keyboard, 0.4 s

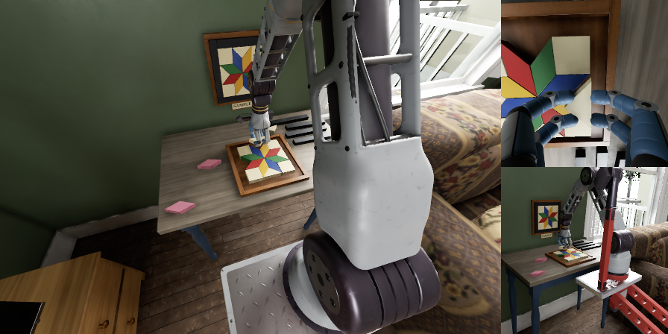R 35 487 563, 0 100 1, -29 -1 96, 20, tips 19 -20 131, 18 15 130, -18 16 130, -18 -17 131. Camera 541, 0 76 64, 100 0 0

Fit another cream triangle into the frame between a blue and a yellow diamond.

> a4 f13 w5 q1 x15
